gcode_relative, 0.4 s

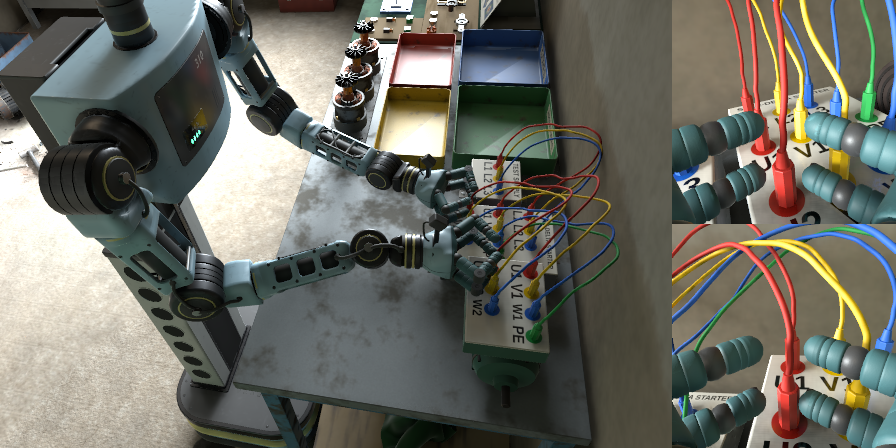R 644 -96 208, 100 9 0, 9 -100 -2, 21, tips 19 -19 109, 19 19 109, -19 17 107, -19 -19 109. L 607 123 98, 94 -34 -1, -34 -94 -10, 21, tips 19 18 109, 19 -18 109, -19 -19 110, -19 19 109. Base. Camera 539 -645 894, -20 63 -75, 97 20 -9

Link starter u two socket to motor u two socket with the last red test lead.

T1 G91 G1 X-35.0 Y-3.6 Z10.0 A0.0 B0.0 C0.0 S20.8
T1 M100 (middle) 0.0 1.1 0.6
T2 G91 G1 X-33.7 Y10.6 Z10.5 A0.0 B0.0 C0.0 S20.1
T2 M100 (ring) 0.0 -0.9 0.2
